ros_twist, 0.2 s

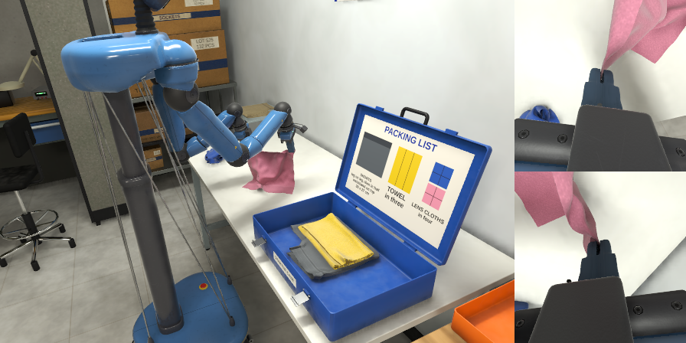R 599 60 198, 25 18 -95, 63 71 30, 2. L 428 216 186, 25 17 -95, -64 -71 -30, 2. Base. Camera -94 -1368 850, 30 85 -43, 93 -37 -7

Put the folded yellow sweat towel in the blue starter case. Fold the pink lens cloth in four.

right_twist: {linear: {x: 0.033, y: 0.018, z: -0.006}, angular: {x: 0.00, y: 0.00, z: 0.00}}
right_gripper: {position: 0.001}
left_twist: {linear: {x: 0.017, y: 0.033, z: -0.008}, angular: {x: 0.00, y: 0.00, z: 0.00}}
left_gripper: {position: 0.003}
cmd_vel: {linear: {x: 0.000, y: 0.000}, angular: {z: 0.00}}
